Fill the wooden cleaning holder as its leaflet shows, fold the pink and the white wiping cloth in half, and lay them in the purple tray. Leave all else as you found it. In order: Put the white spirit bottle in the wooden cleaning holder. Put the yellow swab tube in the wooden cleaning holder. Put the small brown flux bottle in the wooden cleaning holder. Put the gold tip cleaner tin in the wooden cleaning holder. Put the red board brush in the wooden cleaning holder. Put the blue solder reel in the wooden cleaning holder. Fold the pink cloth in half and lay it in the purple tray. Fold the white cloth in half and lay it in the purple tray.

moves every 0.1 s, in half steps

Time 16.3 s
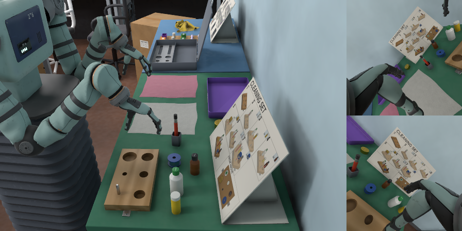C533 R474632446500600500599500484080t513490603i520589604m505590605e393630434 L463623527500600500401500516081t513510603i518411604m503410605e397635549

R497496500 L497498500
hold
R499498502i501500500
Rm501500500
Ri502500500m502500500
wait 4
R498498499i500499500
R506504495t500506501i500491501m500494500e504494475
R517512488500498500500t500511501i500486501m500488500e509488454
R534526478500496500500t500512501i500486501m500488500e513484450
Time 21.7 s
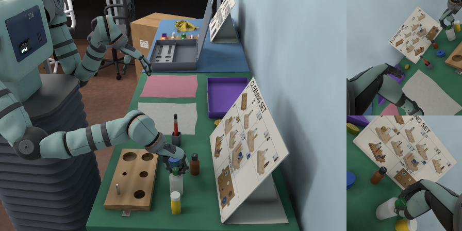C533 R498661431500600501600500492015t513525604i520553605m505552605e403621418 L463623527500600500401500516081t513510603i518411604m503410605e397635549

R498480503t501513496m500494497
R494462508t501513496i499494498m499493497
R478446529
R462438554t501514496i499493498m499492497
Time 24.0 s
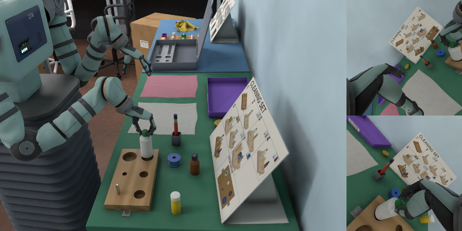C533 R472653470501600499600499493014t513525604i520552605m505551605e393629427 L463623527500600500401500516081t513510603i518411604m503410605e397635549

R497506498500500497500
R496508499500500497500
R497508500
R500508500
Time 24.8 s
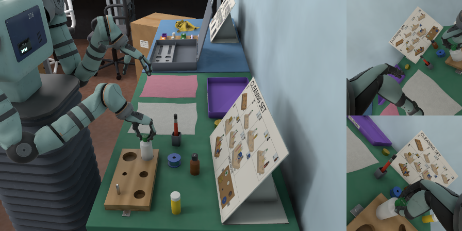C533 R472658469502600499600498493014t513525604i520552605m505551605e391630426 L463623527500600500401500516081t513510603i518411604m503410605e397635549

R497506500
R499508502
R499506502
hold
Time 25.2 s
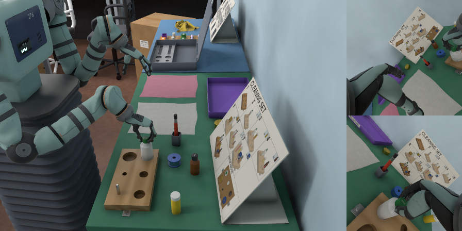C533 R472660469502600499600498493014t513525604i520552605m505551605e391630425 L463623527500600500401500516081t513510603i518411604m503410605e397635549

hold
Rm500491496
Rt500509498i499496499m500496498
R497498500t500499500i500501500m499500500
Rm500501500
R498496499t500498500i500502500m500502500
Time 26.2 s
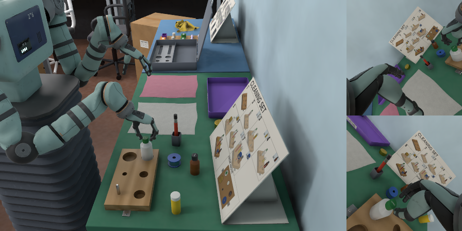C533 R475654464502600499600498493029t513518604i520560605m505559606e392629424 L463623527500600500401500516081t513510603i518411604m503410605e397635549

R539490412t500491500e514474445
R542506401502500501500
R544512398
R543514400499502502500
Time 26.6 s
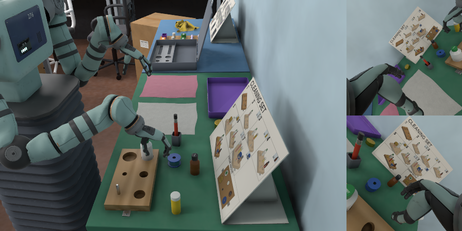C533 R484656442501600500600499493043t513511604i520567605m505567606e395623412 L463623526500600500401500516081t513510603i518411604m503410605e397635549

R544512401499502502500
R543512402
R543510402500500500500
R538510409
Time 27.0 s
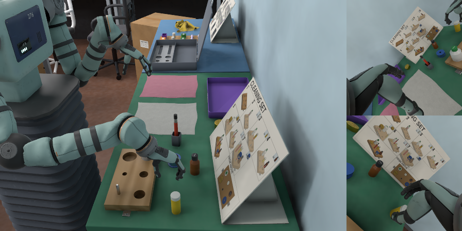C533 R494659421500600500600500493044t513511604i520568605m505567606e399616404 L463623527500600500401500516081t513510603i518411604m503410605e397635549

R526506435
R515502464
R508500483
R503498492
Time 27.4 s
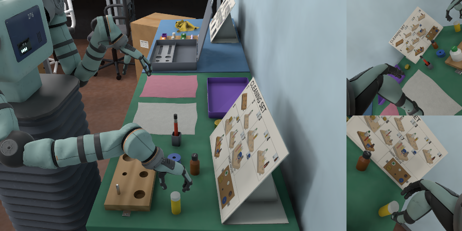C533 R498661413500600500600500493044t513511604i520568605m505567606e402612402 L463623526500600500401500516081t513510603i518411604m503410605e397635549

R500498497
R498496499500500500500
hold
hold
hold
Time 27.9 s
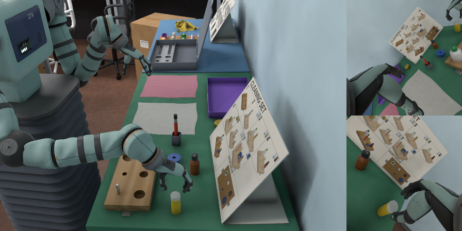C533 R498661412500600500600500493044t513511604i520568605m505567606e402612402 L463623526500600500401500516081t513510603i518411604m503410605e397635549

R499514502
R499530502
R498534503
R498532503
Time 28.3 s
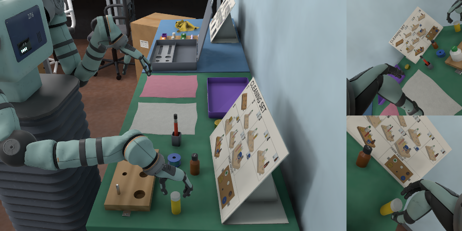C533 R498666412500600500600500493044t513511604i520568605m505567606e402613404 L463623526500600500401500516081t513510603i518411604m503410605e397635549

R499518502
hold
hold
hold
Rt500506500i500494500m501494500
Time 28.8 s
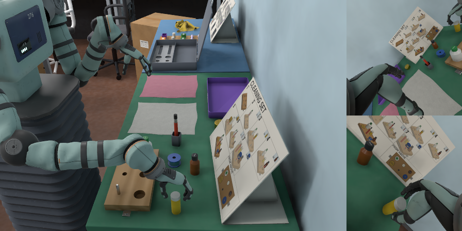C533 R498669412500600500600500493044t513511604i520567605m505567606e402613405 L463623526500600500401500516081t513510603i518411604m503410605e397635549

Rt500512500i500489500m501488499
Rt500512500i500488500m500487500
Rt500502500i500499500m500499500
Rt501506499i500498499m500498499
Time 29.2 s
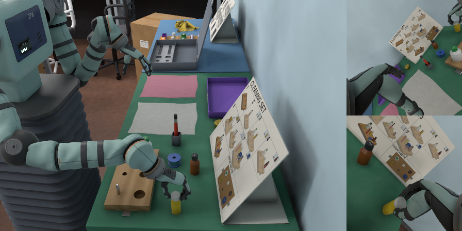C533 R498669412500600500600500493026t513519605i520559605m505558606e402613405 L463623526500600500401500516081t513510603i518411604m503410605e397635549

Rt501512497i499496499m500496498
Rt501517496i499491498m500491497
Rt501514496
R499488502t501514496
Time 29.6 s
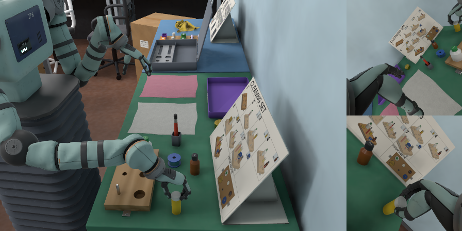C533 R498669412500600500600500493022t513522604i520558605m506557605e402613405 L463623526500600500401500516081t513510603i518411604m503410605e397635549

R498472503i499492498
R486456515
R471442536
R454444558
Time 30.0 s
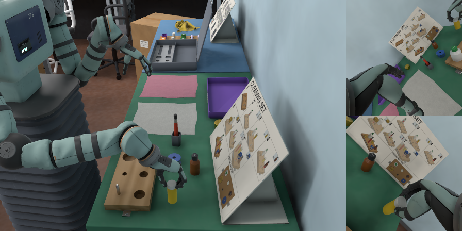C533 R494659417500600500600500492022t513522604i520557605m506557605e399614402 L463623526500600500401500516081t513510603i518411604m503410605e397635549

R439464574
R433482582
R434492585
R435498586500500500500
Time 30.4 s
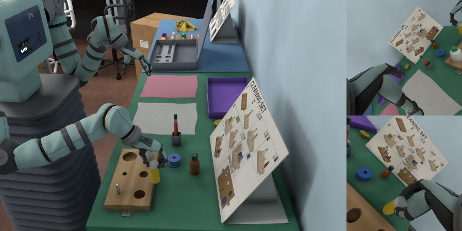C533 R480656435500600500600500492022t513522604i520557605m506557605e391621405 L463623527500600500401500516081t513510603i518411604m503410605e397635549

R436502585e470530527
R449506564
R471512536
R485512516
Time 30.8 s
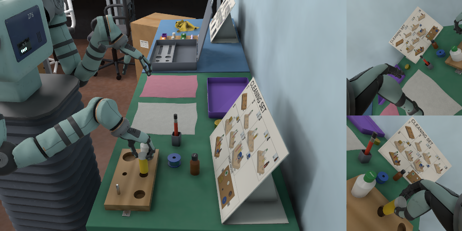C533 R471658446500600500600499492022t513522604i520557605m506557605e385626410 L463623527500600500401500516081t513510603i518411604m503410605e397635549

R494508508
R496504505
hold
hold
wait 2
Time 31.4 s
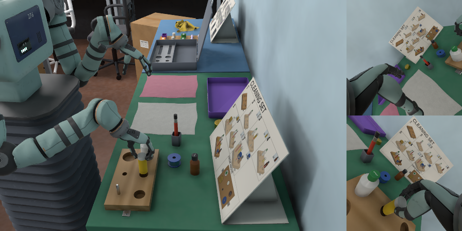C533 R471659447500600500600500492022t513522604i520557605m506557605e385626410 L463623527500600500401500516081t513510603i518411604m503410605e397635549

hold
R497500500
R497504500501500498500
R497506498504500498500
R497508498
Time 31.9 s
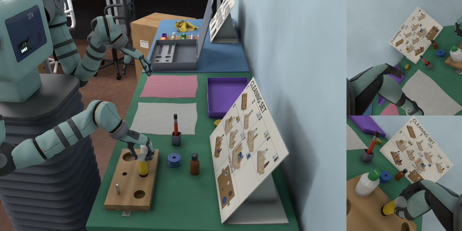C533 R471661447501600501600499492022t513522604i520557605m506557605e384626410 L463623527500600500401500516081t513510603i518411604m503410605e397635549

R497510500501500498500
R498508503
R499508502
R499508502
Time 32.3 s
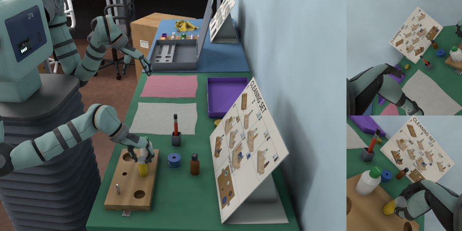C533 R470663447502600502600499492022t513522604i520557605m506557605e383627410 L463623527500600500401500516081t513510603i518411604m503410605e397635549

R497508500
R497508500
R499508502
R499506502
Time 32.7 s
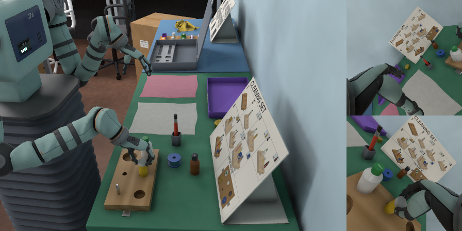C533 R470666447502600502600499492022t513522604i520557605m506557605e382627410 L463623527500600500401500516081t513510603i518411604m503410605e397635549

R499506502
R499506502
hold
hold
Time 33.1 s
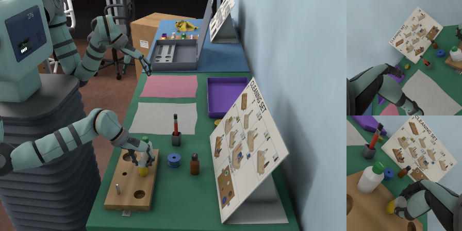C533 R470667447502600502600498492022t513522604i520557605m506557605e382627410 L463623527500600500401500516081t513510603i518411604m503410605e397635549

R498498499t501507498i500496499m500496499
Rt500499500i500499500m500499500
Ri500501500m500501500
R497496500t500499500i500502500m500502500
R497482500t500499500i500503500m500503500
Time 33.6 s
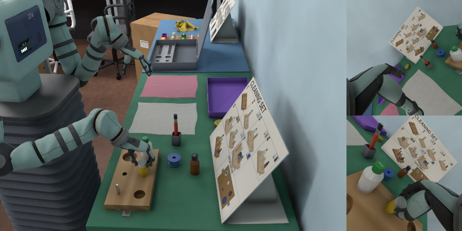C533 R471667447502600502600499492025t513520604i520558605m506558605e382627410 L463623527500600500401500516081t513510603i518411604m503410605e397635549

R503468502t500498500i500503500m500503500
R530460507t500492500i500507500m500507500
R559460512499500502500
R581472516
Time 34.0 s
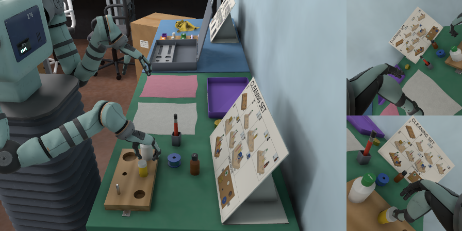C533 R477660448501600502600499492037t513515604i520565605m506564605e389625412 L463623526500600500401500516081t513510603i518411604m503410605e397635549

R594486518
R598492519
R598494519497500500500
R595496516
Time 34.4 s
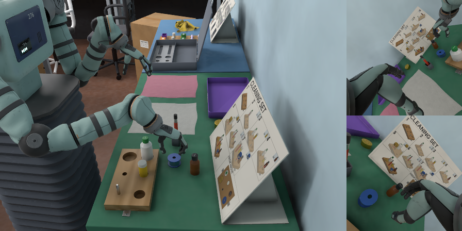C533 R499659451499600501600501492041t513512604i520566605m506566605e408618421 L463623527500600500401500516081t513510603i518411604m503410605e397635549

R586496515
R562496511
R535496506
R516496502
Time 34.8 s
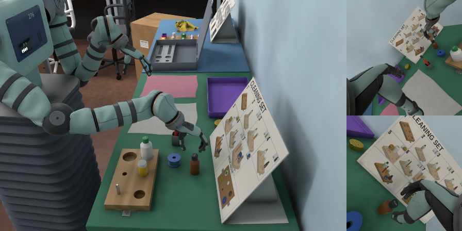C533 R513659454499600500600501492041t513512604i520566605m506566605e421608429 L463623527500600500401500516081t513510603i518411604m503410605e397635549

R507496500
R502496501
hold
R499496502
hold
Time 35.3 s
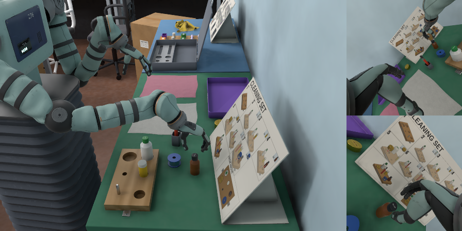C533 R514658454500600500600500492041t513512604i520566605m506566605e422607430 L463623527500600500401500516081t513510603i518411604m503410605e397635549

hold
R500506500t500502500i500498500m499498500
R500516500t500507500i499497500m499497500
R499526502t500502500i500498500m500498500
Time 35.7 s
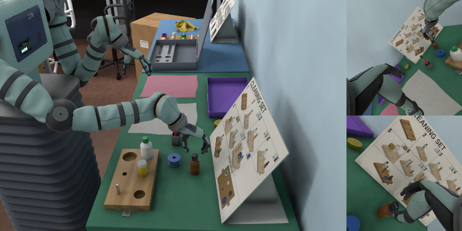C533 R515661454500600500600500492036t513515604i520565605m505564605e422607431 L463623527500600500401500516081t513510603i518411604m503410605e397635549

R499534502t500507500i499497500m500497500
R498530499t500498500i500499500m500501500
R497520500i500500501m500501500
R497508500i500501500
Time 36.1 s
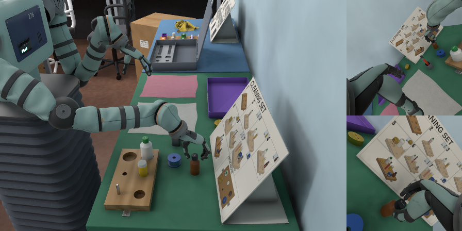C533 R515668454500600500600500492036t513515604i520564606m505564605e423607433 L463623527500600500401500516081t513510603i518411604m503410605e397635549

hold
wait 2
Rt500503500i500497500m500497500
R497498500t500508500i500492500m500492500
Rt500512500i500488500m500488500
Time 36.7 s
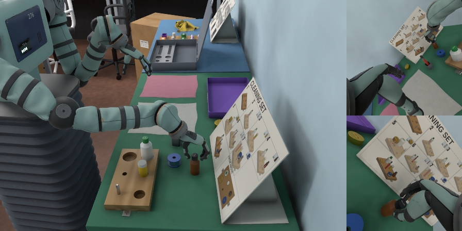C533 R515668454500600500600500492028t513518604i520559605m505560605e423607434 L463623527500600500401500516081t513510603i518411604m503410605e397635549

Rt500511500i500489500m500489500
Rt500502500i500499500m500499500
Rt501508498i500497499m500497498
Rt502516495i499494498m500494497
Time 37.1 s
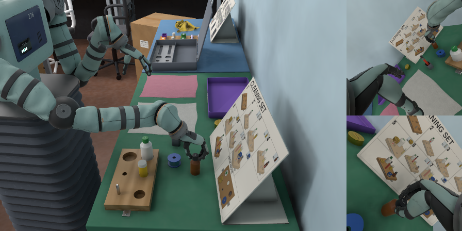C533 R515668454500600500600500492017t513525604i520554605m505554605e423607434 L463623527500600500401500516081t513510603i518411604m503410605e397635549

Rt502518494i499491497m499491496
R497494500
R497480500t501517494i498490497m499490496
R492466497
